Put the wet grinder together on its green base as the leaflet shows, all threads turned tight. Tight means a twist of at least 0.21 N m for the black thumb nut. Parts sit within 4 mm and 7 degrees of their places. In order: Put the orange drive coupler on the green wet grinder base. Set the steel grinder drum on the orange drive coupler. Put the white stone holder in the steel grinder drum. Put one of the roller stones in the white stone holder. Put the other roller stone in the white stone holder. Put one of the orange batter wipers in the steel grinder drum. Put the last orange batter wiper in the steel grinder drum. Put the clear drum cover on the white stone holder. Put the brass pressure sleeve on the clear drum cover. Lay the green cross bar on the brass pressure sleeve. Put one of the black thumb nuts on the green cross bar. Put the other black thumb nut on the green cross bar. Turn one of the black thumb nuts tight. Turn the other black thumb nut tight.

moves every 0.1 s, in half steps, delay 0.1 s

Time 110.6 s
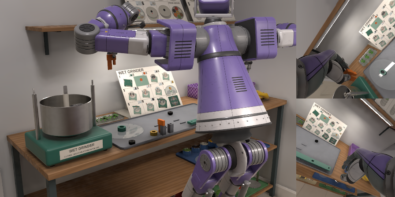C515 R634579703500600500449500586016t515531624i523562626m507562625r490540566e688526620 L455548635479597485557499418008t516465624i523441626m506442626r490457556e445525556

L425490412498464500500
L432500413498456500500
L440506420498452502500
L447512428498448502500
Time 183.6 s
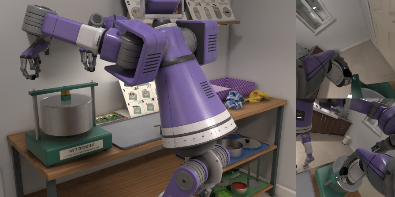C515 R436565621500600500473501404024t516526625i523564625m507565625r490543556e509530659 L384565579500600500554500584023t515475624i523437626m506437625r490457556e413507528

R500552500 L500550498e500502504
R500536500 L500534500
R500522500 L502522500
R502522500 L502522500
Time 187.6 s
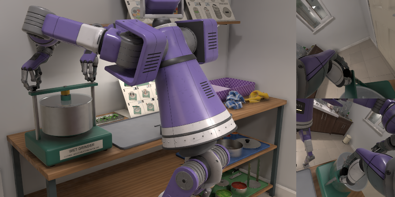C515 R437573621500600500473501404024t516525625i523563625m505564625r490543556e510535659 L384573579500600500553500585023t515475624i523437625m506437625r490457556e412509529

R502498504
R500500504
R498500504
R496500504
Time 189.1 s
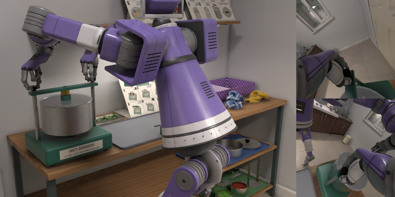C515 R437573621500600500473500404025t516525625i524564625m506565625r490543556e511535659 L384573579500600500554500584025t515476625i524435626m506436625r490457556e412509529

R498502502500522500500t498507499i499495499 L502502502500522500500
R498502502500538500500t499506499i499496499r500499502e530490515 L502502502500538500500
R498502502502568500500t500505499m499500500r500499503 L500502502500568500500i499503499
R498502502502594500500t501504499i499497499r500498504 L500502502500594500500t499498499e496488428
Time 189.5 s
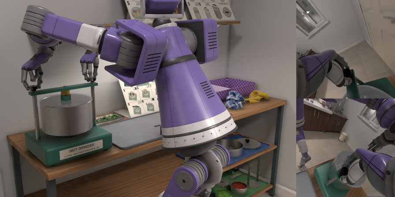C515 R437573621501600500454500411026t514525625i524564625m507566625r490543556e516534662 L384573579500600500570500572026t515476625i524434626m506436625r490457556e412508523

R498502502500604502500r500499503 L500502502500606500500i499504498
R498502502500600502500t501505499m500499500r500499503 L502502502500602498500i499505498m500502499
R498500502500600502500t501509498i499495499m500498499r500500501 L502500502502600498500t499497500i500504499r500502510e503510405
R498500502500602502500t502511498i499494499m500496499r500500498e496484498 L502502502502600498500t500493499i500506499m500503499
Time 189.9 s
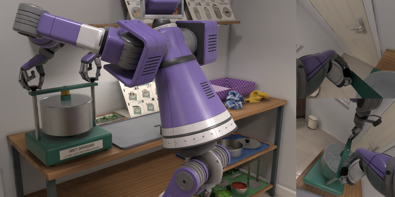C515 R436574621501600501405501469026t515524625i524564625m506566625r490541561e524528665 L384574579500600499600500501026t515476624i523434626m506435625r490458557e411508505

R500500500500604502500t502512498 L502500500502604500500t501488497i499508498m500506498r500501506
R498502500500606502500 L502502500502606500500t502485496i499511497m500509497r500499498e512528416
R498500500500604500500t502510498m500498499r500501498 L502500500502604500500t502488497i499510497m500508497r500500497
R498500500500596500500t502508498m500499499 L502502500502596498500t501489498r500500497
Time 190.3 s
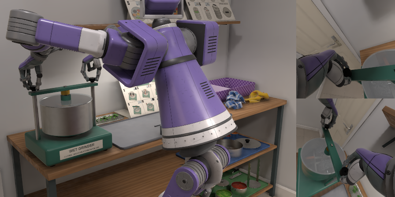C515 R436574621500600500409500541025t514525625i524564625m506565625r490542558e516526662 L384574579500600499575499434024t515473624i524434626m506435625r490459562e414513489

R498500500500588500500t503506499i499497499r500501500 L504502500502588498500t501490498r500500497
R500500500502586500500t503505499i499498499m500501500r500500502e427492460 L504500500502586500500i498509498m500507498
R500500498502584500500t503506499r500499503e430472454 L502500500500584500500t503491498i498508498m500506498r500499497e490536501
R500500498502586498500t503508498i499497499m501500500e432448447 L502500500500586498500t503492498i498507498r500499497e486550518
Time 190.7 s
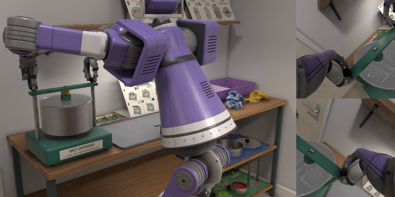C515 R436574621499600500449500586026t514524625i524564625m506566625r490542559e502524654 L384574579499600499523500403024t514474624i524434626m506435625r490459559e414518486

R500500498500592498500t504511498i499495499m500497500r500499500e437432439 L502502498500592498500t503493498m500505498
R500500500500602498500t504513497i499494499m500496499r500501498e437426429 L504502498500604498500t502493499i499507499r500499498e479536559
R500498498500590500500t504515497i499493498m500494498e450438433 L504500498502590498500t502492498i499508498m500506498
R500498498500550500500t504513497m500495498r500501498 L504500498502550496500t501489498i499510498m500507498
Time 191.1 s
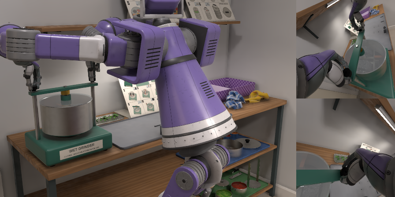C515 R436574621500600500511500599025t514525624i524564625m506566625r490542558e491511642 L384574579500600500460500408025t515475624i524434626m506435625r490457556e410525496

R500498498500518498500t504512498m500496499r500501498 Lt502489498i499508498
Rt505510498i499494499m500496499 Lt502490498
Ri499495499 Lt503491498i499506498m501505498
Rt504509498m500497499 Lt503492499m501504499
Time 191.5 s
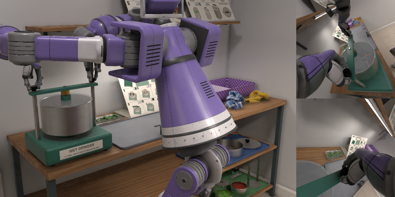C515 R436574621500600500519499598025t515525625i524564626m506566625r490543556e489510640 L384574579500600501453501412024t514475624i524435626m506436625r490457556e410525498

R500500498500498500500t502505499i499497499m500498499 Lt501496499i500503499m500502499
R498500498500494500500t500501500i500499500m500499500e502488498 L502500496498496500500t500499500i500501500m499500500
R498500498498486500500t500499500i500501500m500501500e508472497 L502500496498486500500t500501500i500499500m499499500
R500500498498472500500t500499500i500502500m500502500 L502500496498472498500t500501500i500499500m500499500
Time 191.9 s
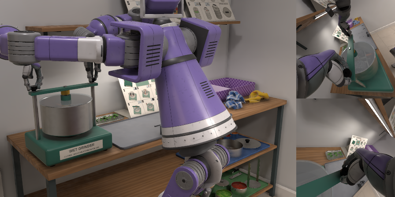C515 R436574622500600501517499599026t514524625i524564626m506566625r490543556e490508640 L384574579500600500455500411026t514476624i524434626m505435625r490457556e410525497

R500498498498452500500t500498500i500503500m500503500 L502500496500452498500t500502500i500498500m500498500
R500500498500428498500t500497500i500503500m500503500e538484530 L500500498500428500500t500503500i500497500m500498500
R500498500500412498500t500496500i500507500m500505500r500499503 L500498498500410500500t500505500i499493500m500494500r500501503
R502498500500406500500t501498500r500498506 L502498498500406500500t501502500i499493499m501494499r500502506
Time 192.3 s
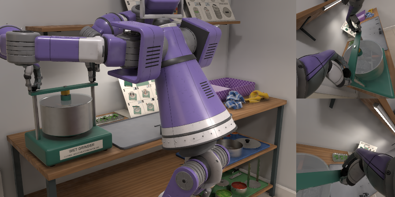C515 R436574621501600500469500595034t514521625i524569626m506571625r490543557e497504646 L384574579500600499501499400033t514478624i524430626m505430626r490457556e412524488

R502500500498410500500m500502500r500497507 L502498500502408500500i500497500m501494499r500503507e513478472
R500500502498410500500r500498506 L500498502500408500500m501499500r500502506
R500500502498406500500r500499504 L500498502500406500500r500501505
R500502500498404500500 L498500502500404500500i500501500r500500503e489500529
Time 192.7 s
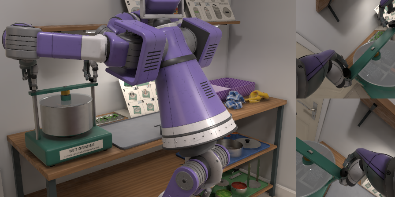C515 R436573621501600500418500557038t515520625i524573626m506573625r490540564e512506656 L385574579501600499561499421038t515479624i524427626m506426625r490460564e414520486

R500502500500402500500 L498500502500402502500
R500502502500404500500r500500501 L498500500500402500500
R500502502498406500500 L498500500500404500500e483486576
R500500502496414500500 L500502500498412500500
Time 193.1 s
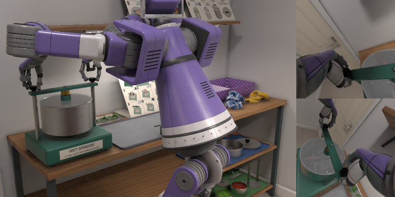C515 R436574621501600501400501500038t515520625i524573626m506573625r490540566e523511662 L384573579501600501595499470037t515479624i524427626m506427626r490460566e411519497

R498500502496416500500 L500500500496414500500e490482586
R498498502498414500500e493558509 L500500500498412500500e496480587
R498500500498410500500e474586505 L500500500498408498500
R500502500500404498500 L502504500498404498500e505480592
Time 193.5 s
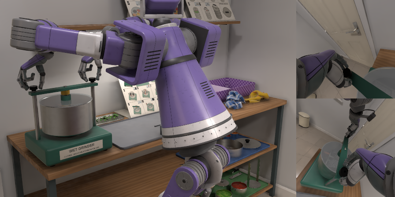C515 R436573621500600500423500436038t515520625i524573626m506573625r490540566e522522664 L384573579500600501592500538037t515479624i524427626m506427626r490460566e409516513

R500504500500396498500e433558480 L502504500496396498500e517462599
R500496498498402500500 L500496500498402500500e522452590
R500502498498442500500 L500500500498440498500
R498498500500480500500
